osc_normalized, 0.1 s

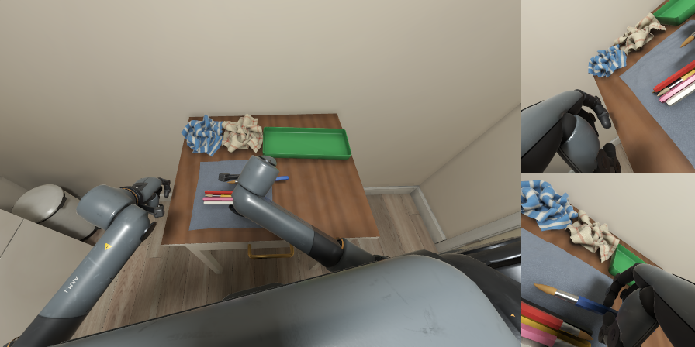R 469 -94 858, -1 0 -100, 92 -39 0, 0, tips 17 34 108, 25 56 109, 6 45 65, -13 42 58. L 456 210 861, 0 1 -100, -98 18 0, 12, tips 18 -27 107, 26 -66 109, 6 -44 75, -13 -40 66. Base. Head -13 56. Camera 119 -16 1438, 54 -12 -83, -22 -98 0

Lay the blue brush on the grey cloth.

[-0.025, 0.097, -0.003, 0.000, 0.000, 0.000, 1.00, 0.000, 0.000, 0.000, 0.000, 0.000, 0.000, 0.000, 0.000, 0.000, 0.000, 0.000, 0.000, 0.000, 0.000, 0.000, 0.000, 0.000, 0.000, 0.76, 0.000, 0.000, 0.000, 0.000, 0.000, 0.000, 0.000, 0.000, 0.000, 0.000, 0.000, 0.000, 0.000, 0.000, 0.000, 0.000, 0.000]
